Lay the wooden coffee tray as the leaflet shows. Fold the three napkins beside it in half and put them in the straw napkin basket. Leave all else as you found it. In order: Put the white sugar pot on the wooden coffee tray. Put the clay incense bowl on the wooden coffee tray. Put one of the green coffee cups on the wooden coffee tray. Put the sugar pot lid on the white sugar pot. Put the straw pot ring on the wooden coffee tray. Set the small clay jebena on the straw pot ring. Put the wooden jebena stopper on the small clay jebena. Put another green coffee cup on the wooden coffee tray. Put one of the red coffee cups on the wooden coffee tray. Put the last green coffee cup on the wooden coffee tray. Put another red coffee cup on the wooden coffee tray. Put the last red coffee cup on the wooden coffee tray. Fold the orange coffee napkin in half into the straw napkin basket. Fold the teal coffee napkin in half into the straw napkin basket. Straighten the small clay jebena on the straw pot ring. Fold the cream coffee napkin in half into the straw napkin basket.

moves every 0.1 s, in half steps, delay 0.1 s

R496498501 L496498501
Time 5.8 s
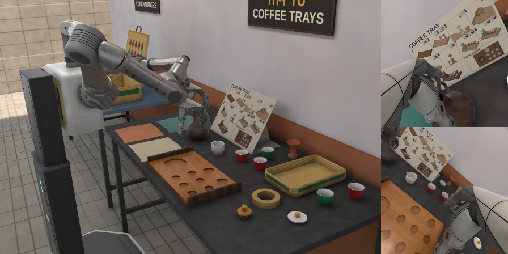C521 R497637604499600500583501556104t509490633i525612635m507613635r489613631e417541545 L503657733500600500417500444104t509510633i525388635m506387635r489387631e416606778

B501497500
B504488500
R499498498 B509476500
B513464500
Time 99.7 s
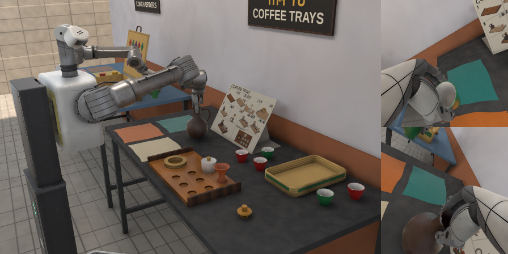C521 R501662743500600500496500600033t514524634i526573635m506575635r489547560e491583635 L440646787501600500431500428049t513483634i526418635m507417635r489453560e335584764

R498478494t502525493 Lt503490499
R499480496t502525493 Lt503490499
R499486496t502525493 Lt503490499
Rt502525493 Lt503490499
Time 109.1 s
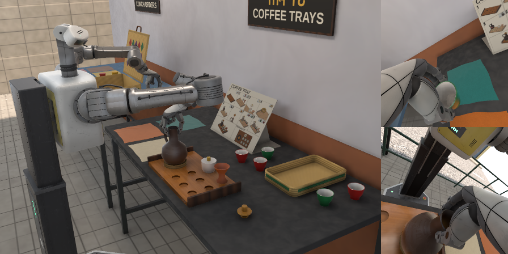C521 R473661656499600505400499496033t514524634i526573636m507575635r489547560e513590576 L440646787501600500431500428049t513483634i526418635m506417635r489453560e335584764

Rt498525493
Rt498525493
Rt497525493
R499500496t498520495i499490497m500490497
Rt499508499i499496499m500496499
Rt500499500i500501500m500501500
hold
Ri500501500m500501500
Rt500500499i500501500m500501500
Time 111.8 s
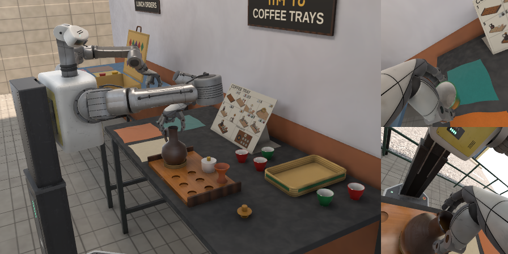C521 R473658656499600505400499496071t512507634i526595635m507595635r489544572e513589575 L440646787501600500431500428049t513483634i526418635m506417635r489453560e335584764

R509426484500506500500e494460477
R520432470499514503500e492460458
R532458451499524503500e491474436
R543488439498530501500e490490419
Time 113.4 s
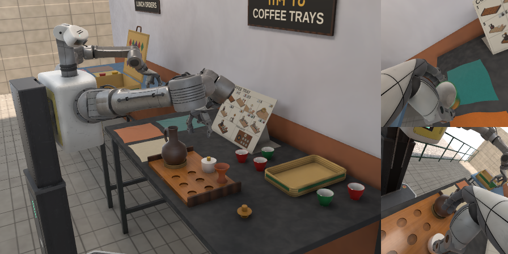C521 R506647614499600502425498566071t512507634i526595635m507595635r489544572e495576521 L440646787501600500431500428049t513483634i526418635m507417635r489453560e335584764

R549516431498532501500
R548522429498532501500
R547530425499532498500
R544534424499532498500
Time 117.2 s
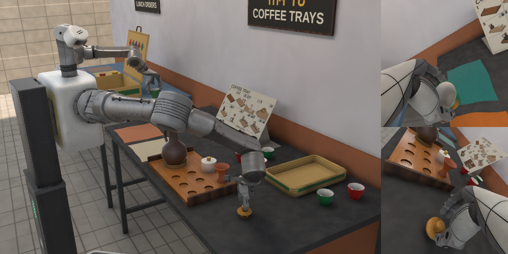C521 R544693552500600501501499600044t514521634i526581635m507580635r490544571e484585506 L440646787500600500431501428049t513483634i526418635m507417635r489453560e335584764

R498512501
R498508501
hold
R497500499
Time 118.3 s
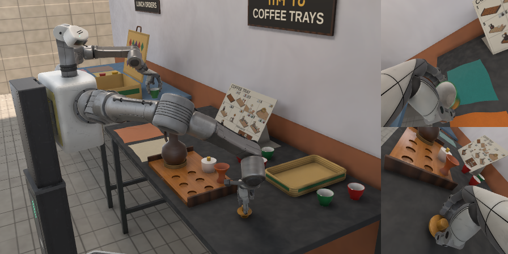C521 R544696552500600501501499600037t514524634i526578635m507577635r490544571e486588506 L440646787500600500431501428049t513483634i526418635m507417635r489453560e335584764

Rt500503500i500496500m500495500
Rt500503500i500496500m500495500
Rt500503500i500496500m500495500
Rt501503500i500496500m500495500
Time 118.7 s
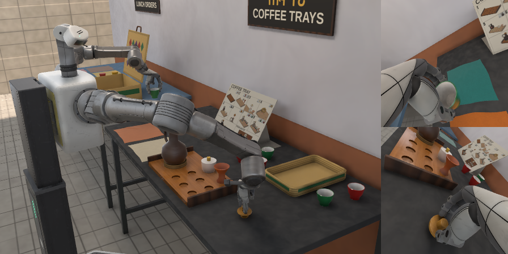C521 R544696552500600501501499600028t515528634i526573635m507571635r490544571e486588506 L440646787500600500431501428049t513483634i526418635m507417635r489453560e335584764

Rt501503500i500496500m500495500
Rt501504500i500496500m500495500
Ri500496500m500495500
Rt500501500i500496500m500499500
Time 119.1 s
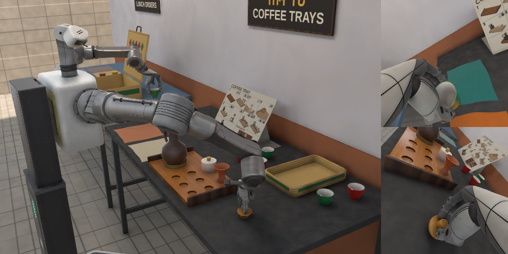C521 R544696552500600501501499600020t515531634i526568635m507565635r490544571e486588506 L440646787500600500431501428049t513483634i526418635m507417635r489453560e335584764

Rt500499500i500495500
Ri500495500m500501499
Rt500499500i500495500
Ri500495500
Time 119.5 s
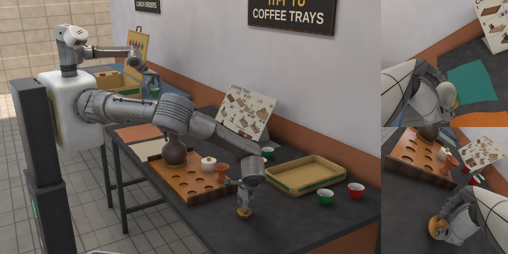C521 R544696552500600501501499600017t515530634i526563635m507565635r490544571e486588506 L440646787500600500431501428049t513483634i526418635m507417635r489453560e335584764

Rt500503500i499499500m500499500
Rt501507499i499499499m500497500r499500497 Lt503490499m500504500
Rt500506499
Rt500506499i500497499m500496499r500500497
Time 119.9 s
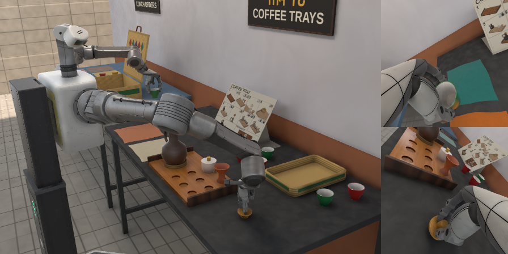C521 R544696552500600501501499600015t515531634i525561636m507565635r490544571e486588506 L440646787500600500431501428049t513483634i526418635m507417635r489453560e335584764

Rt500506499r500500497
Rt500507499i499496499m499495498r500500497
Rt500507498r500500497
Rt500507498r500501497
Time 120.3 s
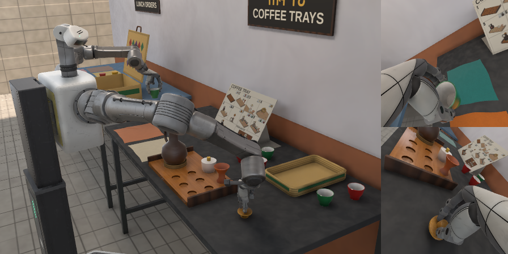C521 R544696552500600501501499600014t515532634i526560635m507565636r489544567e486588506 L440646787500600500431501428049t513483634i526418635m507417636r489453560e335584764

Rt500507498m500496498 Lt503491499m500505499
Rt500507498r500501498
R498496501t500507498r500501498 Lt503491499
R496482501t500507498 Lt503491499
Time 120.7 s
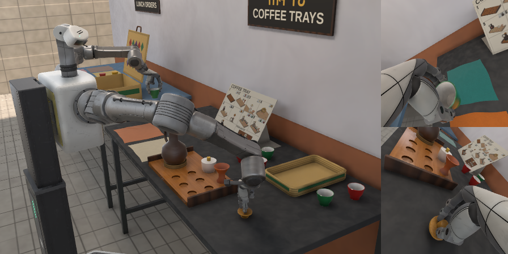C521 R544696552500600501501499600014t516532634i525560635m506564635r489545564e486588506 L440646787500600500431501428049t513483634i526418635m507417636r489453560e335584764

R496466501t500507499 Lt503491499
R495446504t499507499 Lt503491499
R493428504t499507498i500498499 Lt503491499
R492414507t499507498 Lt503491499
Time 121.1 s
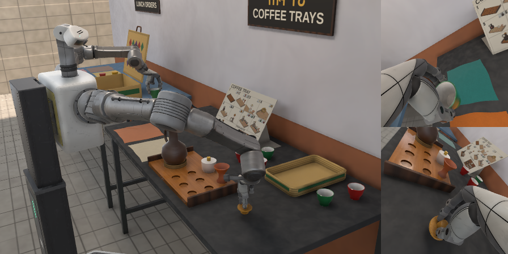C521 R544690552500600501501499600014t515532634i525560635m506564635r489546562e483584505 L440646787500600500431500428049t513483634i526418635m507417636r489453560e335584764

R491408511t499507498 Lt503491499
R484410522501496502500t499507498 Lt503491500
R477416533501492502500t499508498i499497499m500495498r500501499 Lt503491500
R468428549500488500500t499507498 Lt503491499
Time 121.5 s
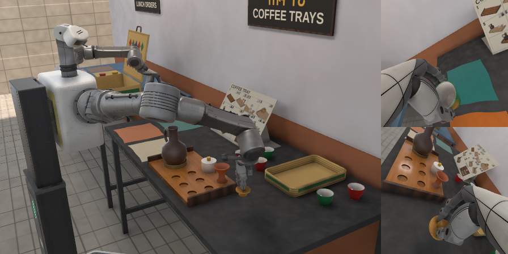C521 R542672555500600501500499600014t516532634i526560635m507564635r489546562e476576501 L440646787500600500431501428049t513483634i526418635m507417636r489453560e335584764

R461440560500486500500t499508498 Lt503490499
R453452568500482500500t499507498i500498499m500496498 Lt503490499
R450462572500482500500t498507498 Lt503491499
R451468575501480502500t498508498m500495498 Lt503491499
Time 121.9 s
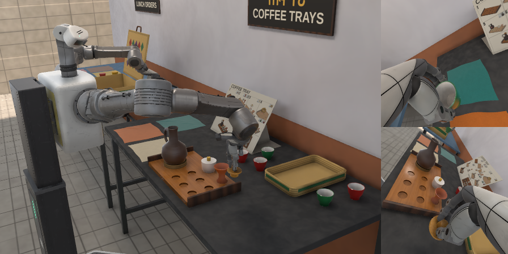C521 R534659567500600500490500600014t516532634i525560635m507564635r489546561e473573499 L440646787500600500431500428049t513483634i526418635m507417636r489453560e335584764

R451470575501480502500t498507499 Lt503491499
R450470576500480500500t498507498 Lt503491499
R450470576500480500500t498507498i499498500 Lt503491499
R449470574503480501500t498507498m500496498e529500524 Lt503491499
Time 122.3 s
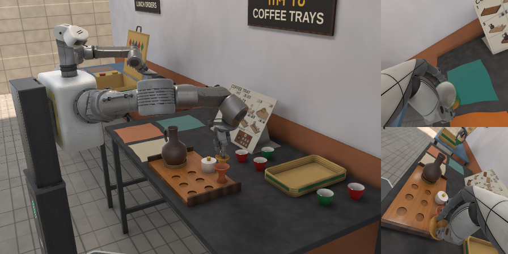C521 R524652583500600499476501597014t515532634i526560635m507564635r489546561e475573501 L440646787500600500431500428049t513483634i526418635m507417636r489453560e335584764

R449470574503480501500t498507498 Lt503491499
R451470575500482500500t498507498 Lt503491499
R451470575500482500500t498507498 Lt503491499
R449470574500480500500t498507498r500499501 Lt503491499
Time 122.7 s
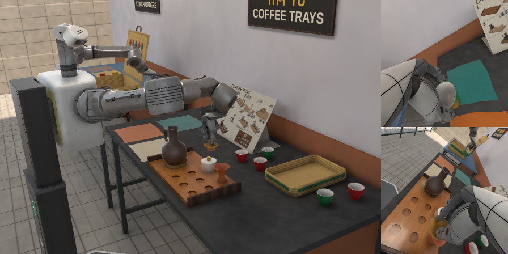C521 R514646599500600499462501593014t516532634i525560635m507564635r489546561e481573506 L440646787500600500431501428049t513483634i526418635m507417636r489453560e335584764

R449470574501480502500t498507498m499495498 Lt503491499
R450472576503480501500t498507498 Lt504491500
R449474574502480499500t498507498e544498557 Lt504491500
R447480575500482500500t497506498 Lt504490499
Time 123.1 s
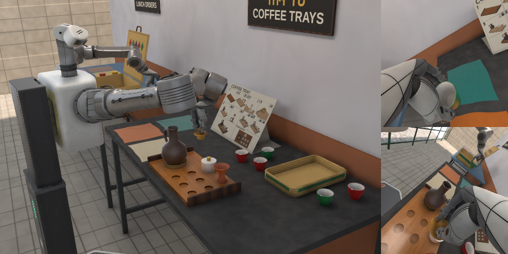C521 R503640615500600499449501586014t516532634i525560635m507564635r489546562e490574515 L440646787500600500431500428049t513483634i526418635m507417636r489453560e335584764

R445482575500484500500t497506498 Lt504490499
R443488574503484501500t497507498 Lt504490499
R444490572503484501500t497507498 Lt504491499
R442494572503484501500t497507498e538498582 Lt504491499
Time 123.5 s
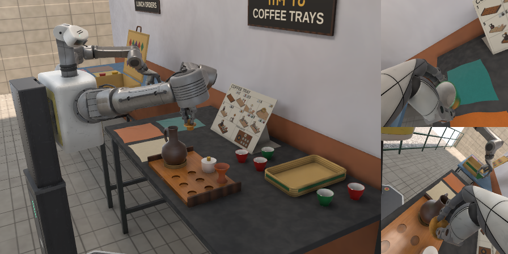C521 R492637632500600499439501579014t516532634i525560635m506564635r489546562e499574528 L440646787500600500431500428049t513483634i526418635m507417636r489453560e335584764

R440496573502484499500t497507498 Lt504491499
R440498573502484499500t497508498r500501499 Lt504491499
R443500570500484500500t497509498m500495498 Lt504491499
R454510558501488502500t497510498i500497499m500494498 Lt504491499
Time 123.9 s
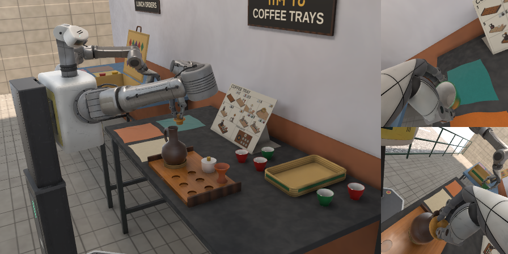C521 R480636648500600499430501571014t516532634i525560635m506564635r489546562e506574546 L440646787500600500431500428049t513483634i526418635m507417636r489453560e335584764

R465522541503492501500t497510498r500500499 Lt504491499
R481528519t497509498 Lt504491499
R492528503502498499500t496509498e505512515 Lt504491499
R499516496t496507498i499498499 Lt504491499
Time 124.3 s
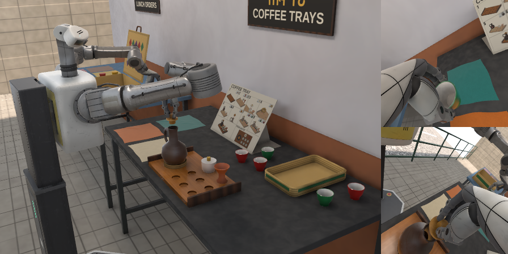C521 R472640657500600499425501566013t516533634i526560635m507564635r489546561e510577558 L440646787500600500431500428049t513483634i526418635m507417636r489453560e335584764

Rt497506498i499499499m500495497 Lt504491500
Rt497506498r500500501 Lt504491500
Rt497507498m500496498 Lt504491499
Rt497507499 Lt504490499
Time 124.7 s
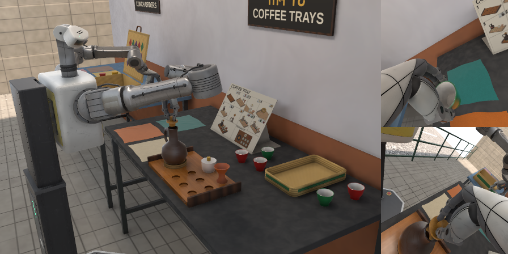C521 R472642657500600499425500566014t515532634i525560635m507564635r489546561e510577559 L440646787501600500431501428049t513483634i526418635m507417636r489453560e335584764

Rt497507499 Lt504490499
R501500496t497507499 Lt504491499
R500500494t497507498 Lt504491499
Rt497507498 Lt504491499
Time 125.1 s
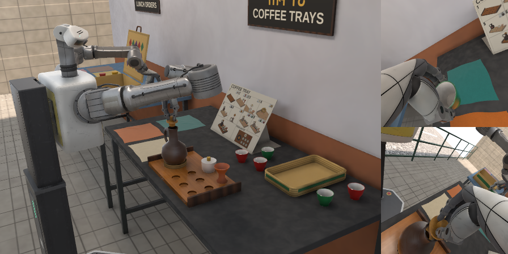C521 R472642657500600499425500566014t515532635i525560635m507564635r489546561e510577558 L440646787501600500431500428049t513483634i526418635m507417636r489453560e335584764

Rt497507498 Lt504491499
Rt497507498m500495498 Lt504491499
Rt497507498 Lt504491499
R499500496501500497500t497507498 Lt504491499m499505498
R498502494503500495500t497507498 Lt504491499
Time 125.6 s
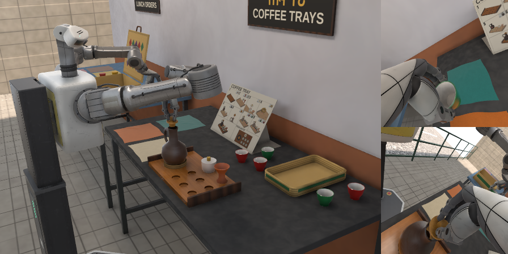C521 R473643657500600500425500566014t515532634i525560635m507564635r489546561e510577558 L440646787501600500431500428049t513483634i526418635m507417636r489453560e335584764

R498504494503500495500t497507498 Lt504491500
R501506496t497507498 Lt504490499m500505499
R501508496t497507498 Lt504490499
R499510498t497507498 Lt504490499
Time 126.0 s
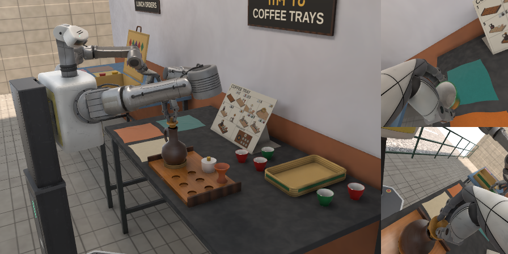C521 R473644657503600501425502566014t515532634i525560635m507564635r489546561e510577557 L440646787501600500431500428049t513483634i526418635m506417635r489453560e335584764

R499510498t497507498 Lt504491499
R499510496t497507498 Lt504491499
R499510496t497507498 Lt504491499
R499512496t497507498 Lt504491499
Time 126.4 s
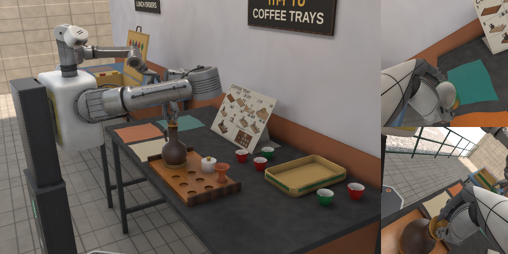C521 R473646657503600501425502566014t516532634i525560635m507564635r489546561e510579558 L440646787501600500431500428049t513483634i526418635m506417635r489453560e335584764

R499512496t497507498 Lt504491499
R499510498t497507498 Lt504491499
R497508499t497507498 Lt504491499
R497510499t497507498 Lt504491499
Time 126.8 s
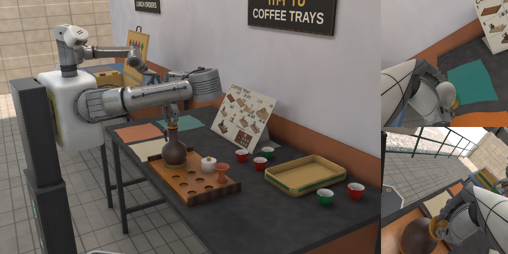C521 R473649657503600501425502566014t516532634i525560635m507564635r489546561e511580558 L440646787501600500431501428049t513483634i526418635m506417635r489453560e335584764

R499498498t497509498i500498500 Lt504491499
R501496496t497510498i500499500 Lt504491499
Rt497510498r500500499 Lt504491499
Rt497509498 Lt504491499
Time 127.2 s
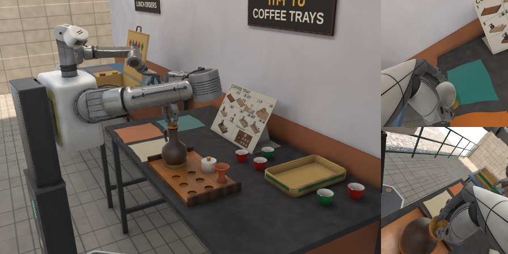C521 R473649657503600501425502566014t516532634i526560635m507564635r489546561e511580558 L440646787500600500431500428049t513483634i526418635m506417635r489453560e335584764

Rt497508498m499494498 Lt504491499
Rt497508498 Lt504491499
Rt497507498m500495498 Lt504491499
R499500498t497507498r500500501 Lt504491499
R499502498t497507498 Lt504491499
R499502496t497507498 Lt504491499
R499504496t497508498 Lt503491499
Rt497509498 Lt503491499
R499506496t497510497i500498499m499495498 Lt503491499
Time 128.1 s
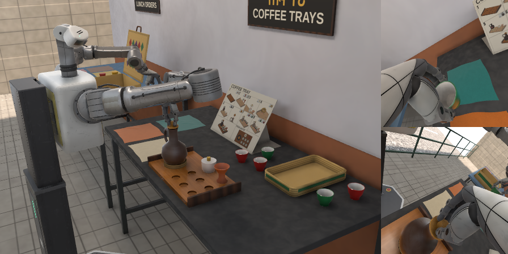C521 R473649657503600501425502566014t515532634i526559635m507563634r489546561e511580558 L440646787501600500431501428049t513483633i526418635m506417635r489453560e335584764

R499508496t497511497m499494498r500500499 Lt503491499
Rt497511497 Lt503491499
R499498498t497511497 Lt503491499
Rt497510497 Lt503491499
Rt497510497 Lt503491499
Rt497510497i499498500 Lt503491499
Rt497510497 Lt503491499
Rt497510498 Lt503491499
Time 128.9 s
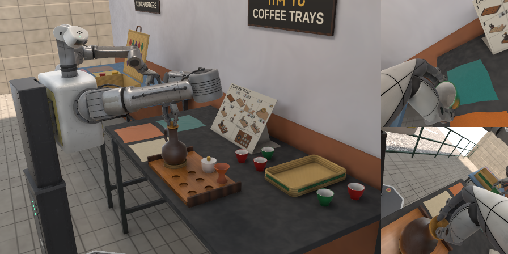C521 R473649657503600501425502566013t516532634i526560635m506564635r489546560e511580558 L440646787501600500431500428049t513483633i526418635m506417635r489453560e335584764

R499500496t497507498i500499499m500496498 Lt503491499
R499502496t497507498r500500501 Lt503491499m501505499
R499504496t497507498i500499500 Lt503491499
R499504496t497508498 Lt503491499
Rt497509498m500495498 Lt503491499
Rt497510498 Lt503491499
Rt497511498m500494498r500500499 Lt503491499
R499502498499500498500t497511497 Lt503491499
Rt497510497i499499499 Lt503491499
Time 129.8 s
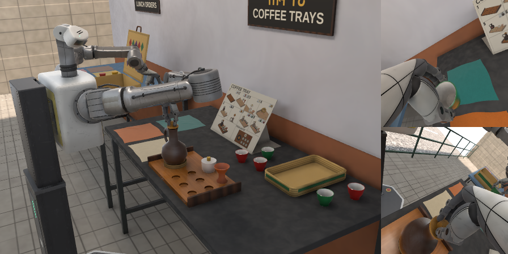C521 R473649657503600501425502566013t516532634i526559635m506564635r489546561e511581558 L440646787501600500431500428049t513483633i526418635m507417635r489453560e335584764

R501500496t497510497i499498499 Lt503491499
R500498494t497510497 Lt503491499
R499500496t497510497 Lt504491499
R499498496t497507498i500498500m500495498 Lt504491499
R496496495t497507498 Lt504491499
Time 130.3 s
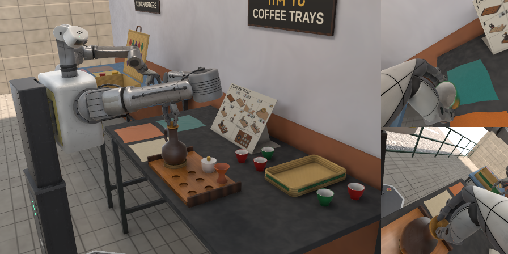C521 R473649657504600501425502566013t516532634i525560635m506564635r489546560e511580558 L440646787501600500431500428049t513483633i526418635m507417635r489453560e335584764

R496500495t497507498r500500501 Lt504491500
R499504496t497507498 Lt504491500
R499506498t497508498 Lt504490499
R499506496t497509498 Lt504490499
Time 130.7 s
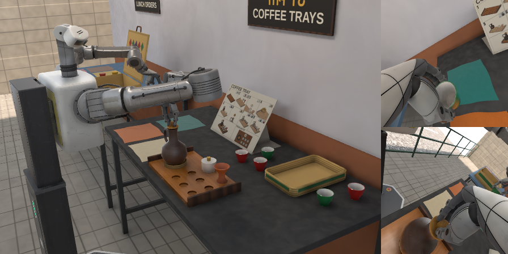C521 R472649656504600501425502566014t515532634i526559635m507564635r489546561e511580558 L440646787501600500431500428049t513483634i526418635m507417635r489453560e335584764

Rt497511497 Lt504490499
R498502494t497511497r500500499 Lt504491499
R499502496t497511497 Lt504491499
R497502499t497511497m500495497 Lt504491499
R497498499t497511497 Lt504491499
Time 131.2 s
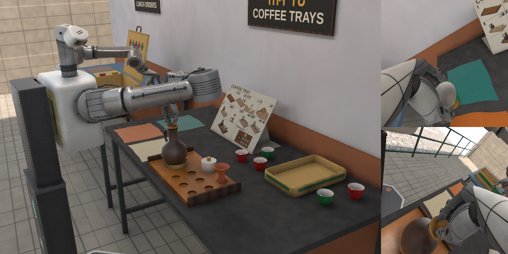C521 R472649657504600501425502566013t515532634i526559635m507564635r489546560e511580558 L440646787501600500431500428049t513483634i526418635m507417635r489453560e335584764

R499498498t497511497i499499499 Lt504491499
R502500499t497509498m500495498 Lt504491499
R502496499t497507498 Lt504491499
R502496499t497507499i500499500m500496499r500500501 Lt504491499
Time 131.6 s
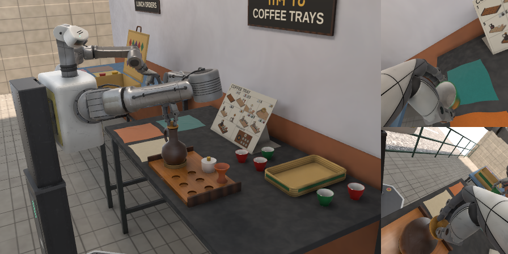C521 R473649657503600500425502566014t516532634i525560635m507564635r489546560e511581558 L440646787501600500431500428049t513483634i526418635m507417635r489453560e335584764

R500500500t497507498m500495498 Lt504491499
R499504498t497507498 Lt504491499
R499508496t497507498 Lt504491499
Rt497509498 Lt504491500
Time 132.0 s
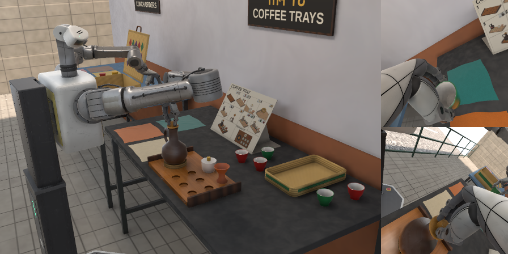C521 R473649657504600501425502566014t515531634i526559635m507564635r489546561e511581559 L440646787501600500431501428049t513483633i526418635m507417635r489453560e335584764

R502506499t498510497 Lt504491500
R504504499t498511497m499495498r500500499 Lt504490499
R503502495t498511497 Lt504490499
Rt497511497 Lt504490499
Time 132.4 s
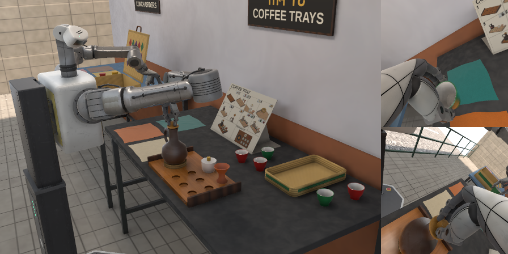C521 R473649657503600500425502566014t516532634i526560635m507564635r489546561e511581559 L440646787501600500431500428049t513483634i526418635m507417635r489453560e335584764

R499504496t497510497i499497499 Lt504491499
Rt497510498i499498499 Lt504491499
R501506497t497510497 Lt504491499
R501506497t497510497 Lt504491499m499505499
R503504495t497510497 Lt504491499
R501502496t497510498 Lt504491499
Rt497510498 Lt504491499m500505499
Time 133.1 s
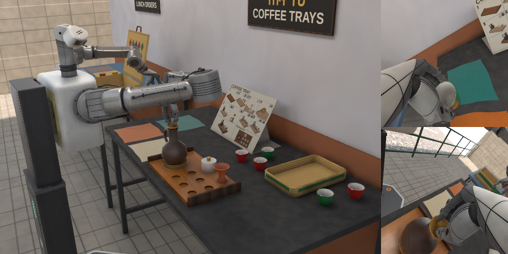C521 R473649657503600501425502566013t516532634i525560635m506564635r489546560e511581558 L440646787501600500431501428049t513483634i526418635m507417635r489453560e335584764

R501504496t496510497i500497499 Lt504491499
R501506496t496509497 Lt504491499
R499508496t496509497m500494497 Lt504491499
R500506494t496509498i499499500 Lt504491499
R501504491t496510498m500494498 Lt504491499
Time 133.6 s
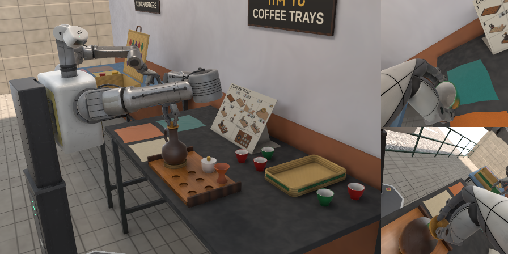C521 R473649657504600501425502566013t516532634i526559635m506564634r489546560e511581558 L440646787501600500431501428049t513483634i526418635m506417635r489453560e335584764

R500504494t496510498 Lt504491500i499505500
Rt496509497 Lt504491500
Rt496509497i500498499m500493497 Lt504491499
Rt496509497 Lt504490499
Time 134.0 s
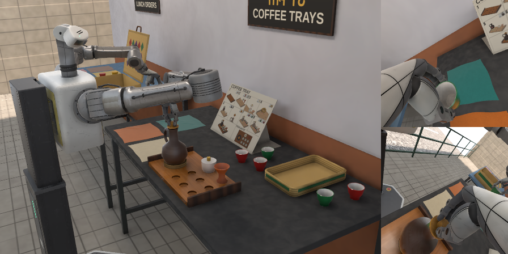C521 R473649657504600501425502566013t516533634i525560635m507564635r489546560e511581558 L440646787501600500431500428049t513483634i525418636m506417635r489453560e335584764

R499506496t496509497 Lt504490499
R497504492t496509497i499497499 Lt504491499i499505499
R497502492t496509498 Lt504491499
Rt496510498 Lt504491499
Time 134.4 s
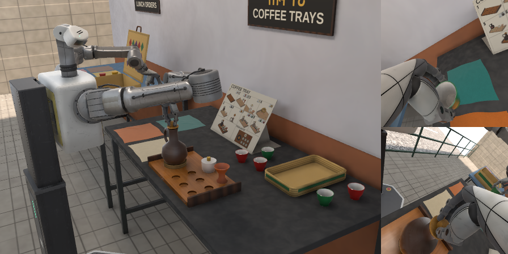C521 R473649656504600501425502566013t516532634i526560635m507564635r489546560e511581558 L440646787501600500431500428049t513483634i525418636m506417635r489453560e335584764

R499504496t496510498i500498500 Lt504490499
R499506496t496510498 Lt504490499
Rt496509497 Lt504491499
R498508494t496510497 Lt504491499
R496506493t496510497 Lt504491499
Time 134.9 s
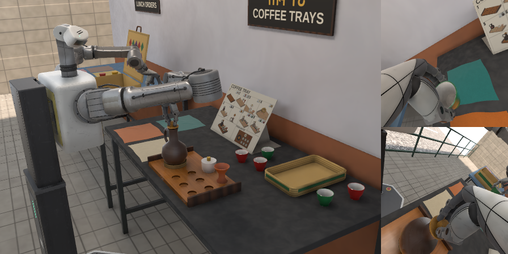C521 R473649657504600501425502566013t516532634i526559635m507564635r489546560e511581558 L440646787501600500431501428049t513483634i525418636m506417635r489453560e335584764

R495504491t496510498i500499500 Lt504491499
R495504491t496510497 Lt504491499
R494502496t496510497 Lt504491499
R495502497t496510497 Lt504491499
